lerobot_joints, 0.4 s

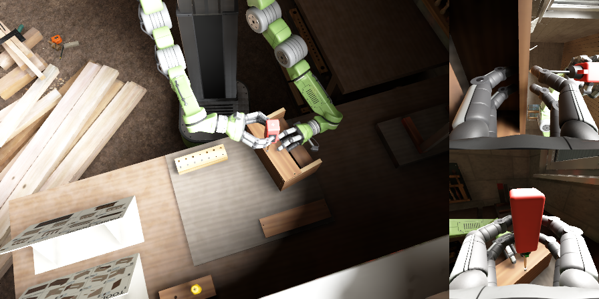R joints -20 12 48 47 95 -78 43, 586 217 1129, 14 98 -15, 99 -14 2, 35, tips 19 -23 145, 18 28 147, -18 28 146, -18 -23 144. L joints 38 15 43 7 129 -123 108, 569 264 959, 47 -88 1, -1 0 100, 22, tips 18 19 147, 18 -19 146, -18 -19 146, -18 19 147. Torso joints 748. Base. Camera 1091 74 2208, -38 -1 -92, 2 100 -2
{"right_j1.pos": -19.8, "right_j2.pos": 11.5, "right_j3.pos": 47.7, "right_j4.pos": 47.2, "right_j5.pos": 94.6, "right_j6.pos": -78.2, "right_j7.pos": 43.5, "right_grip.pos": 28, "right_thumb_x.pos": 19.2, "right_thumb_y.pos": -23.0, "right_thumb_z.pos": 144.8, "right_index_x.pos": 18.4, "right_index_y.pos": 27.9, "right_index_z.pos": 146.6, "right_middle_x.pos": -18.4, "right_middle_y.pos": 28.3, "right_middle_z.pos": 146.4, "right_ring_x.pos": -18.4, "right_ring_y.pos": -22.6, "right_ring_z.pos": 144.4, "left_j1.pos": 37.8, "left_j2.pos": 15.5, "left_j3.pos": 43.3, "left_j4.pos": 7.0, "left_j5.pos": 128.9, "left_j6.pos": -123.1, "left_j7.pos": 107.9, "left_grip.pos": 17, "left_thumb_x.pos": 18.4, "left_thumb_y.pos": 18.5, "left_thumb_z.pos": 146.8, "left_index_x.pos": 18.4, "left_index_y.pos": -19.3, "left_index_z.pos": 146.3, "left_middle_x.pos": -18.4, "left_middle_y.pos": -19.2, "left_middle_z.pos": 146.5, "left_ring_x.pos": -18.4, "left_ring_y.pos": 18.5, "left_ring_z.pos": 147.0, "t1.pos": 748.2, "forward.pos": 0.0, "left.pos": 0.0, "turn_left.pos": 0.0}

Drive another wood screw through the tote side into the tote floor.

{"right_j1.pos": -20.0, "right_j2.pos": 11.1, "right_j3.pos": 47.2, "right_j4.pos": 46.9, "right_j5.pos": 93.4, "right_j6.pos": -77.5, "right_j7.pos": 43.2, "right_grip.pos": 16, "right_thumb_x.pos": 18.7, "right_thumb_y.pos": 14.1, "right_thumb_z.pos": 124.8, "right_index_x.pos": 18.4, "right_index_y.pos": -27.0, "right_index_z.pos": 111.6, "right_middle_x.pos": -18.4, "right_middle_y.pos": -25.5, "right_middle_z.pos": 112.4, "right_ring_x.pos": -18.4, "right_ring_y.pos": 25.7, "right_ring_z.pos": 114.1, "left_j1.pos": 37.7, "left_j2.pos": 15.9, "left_j3.pos": 42.9, "left_j4.pos": 6.9, "left_j5.pos": 128.8, "left_j6.pos": -123.0, "left_j7.pos": 107.9, "left_grip.pos": 17, "left_thumb_x.pos": 18.4, "left_thumb_y.pos": 18.6, "left_thumb_z.pos": 146.8, "left_index_x.pos": 18.4, "left_index_y.pos": -18.9, "left_index_z.pos": 146.4, "left_middle_x.pos": -18.4, "left_middle_y.pos": -19.1, "left_middle_z.pos": 146.5, "left_ring_x.pos": -18.4, "left_ring_y.pos": 18.6, "left_ring_z.pos": 147.0, "t1.pos": 747.5, "forward.pos": 0.0, "left.pos": -0.1, "turn_left.pos": 0.0}
